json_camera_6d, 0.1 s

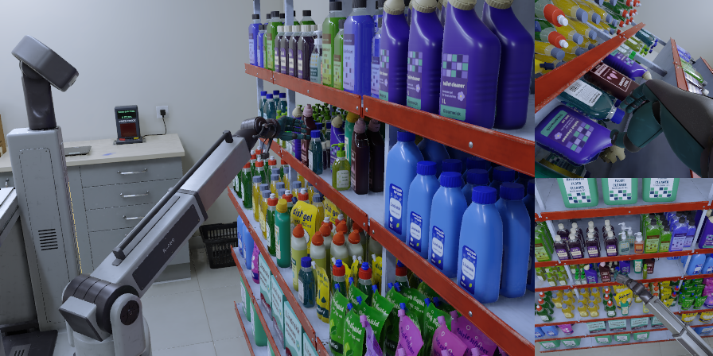R 128 -146 1839, 97 12 23, -20 -25 95, 45, tips 15 18 122, 21 78 123, 4 78 123, -13 79 120, -27 78 107. Base. Camera 832, -4 -96 -27
{"arm": {"position": [0.128, -0.146, 1.839], "rotation": [-0.171, 0.962, 0.213, -0.198, -0.246, 0.949], "gripper": 0.045, "thumb": [0.015, 0.018, 0.122], "index": [0.021, 0.078, 0.123], "middle": [0.004, 0.078, 0.123], "ring": [-0.013, 0.079, 0.120], "little": [-0.027, 0.078, 0.107]}, "base": [0.000, 0.000, 0.000]}

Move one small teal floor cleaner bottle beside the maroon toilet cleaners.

{"arm": {"position": [0.130, -0.147, 1.844], "rotation": [-0.164, 0.963, 0.213, -0.202, -0.245, 0.948], "gripper": 0.045, "thumb": [0.015, 0.018, 0.121], "index": [0.021, 0.078, 0.123], "middle": [0.004, 0.078, 0.123], "ring": [-0.013, 0.079, 0.120], "little": [-0.028, 0.080, 0.107]}, "base": [0.000, 0.000, 0.000]}
